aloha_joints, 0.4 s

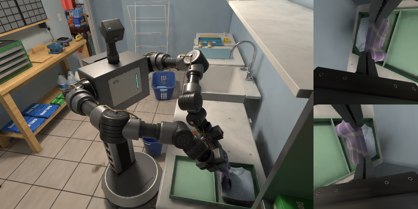R joints 99 9 -111 60 -37 13 27, 749 -3 1022, 40 50 -77, 67 42 61, 3. L joints 109 -1 -121 78 -65 -14 108, 701 74 1023, 62 14 -77, -67 -42 -61, 2. Torso joints 744. Base. Camera 901 -520 1713, -58 57 -58, 72 69 -4
[1.905, -0.024, -2.115, 1.361, -1.131, -0.249, 1.887, 0.02, 1.732, 0.149, -1.937, 1.054, -0.637, 0.225, 0.474, 0.03, 0.744, 0.000, 0.000, 0.000]

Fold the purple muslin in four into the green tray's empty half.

[1.880, -0.024, -2.162, 1.304, -1.070, -0.242, 1.841, 0.00, 1.694, 0.079, -1.957, 0.907, -0.622, 0.284, 0.437, 0.04, 0.746, 0.000, 0.000, -0.001]
